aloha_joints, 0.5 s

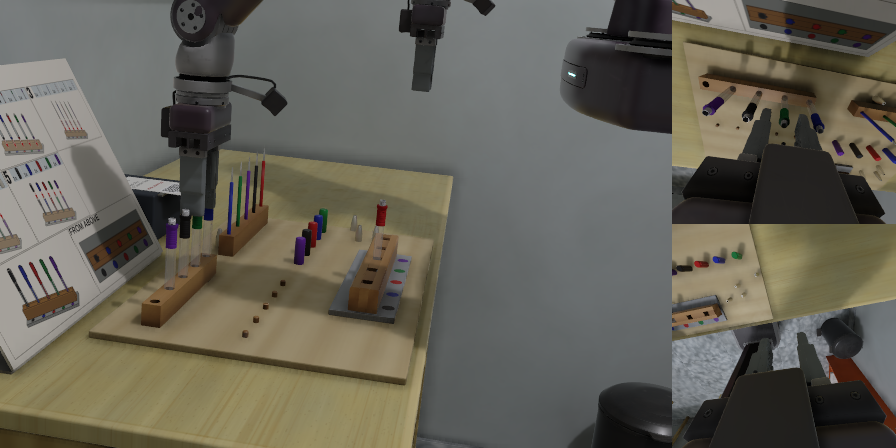R joints 25 19 17 120 0 24 -25, 348 -321 258, 0 0 -100, 0 -100 0, 34. L joints -9 68 12 55 0 45 10, 579 102 119, -1 0 -100, 1 -100 0, 34. Torso joints 837. Base. Camera 256 1071 369, 15 -96 -25, -98 -17 9
[-0.164, 1.194, 0.209, 0.955, 0.002, 0.790, 0.171, 0.36, 0.432, 0.339, 0.299, 2.093, 0.001, 0.412, -0.433, 0.37, 0.837, 0.000, 0.000, 0.000]

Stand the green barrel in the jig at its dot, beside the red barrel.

[-0.165, 1.241, 0.209, 0.924, 0.002, 0.770, 0.172, 0.36, 0.432, 0.339, 0.300, 2.093, 0.001, 0.412, -0.433, 0.37, 0.837, 0.000, 0.000, 0.000]
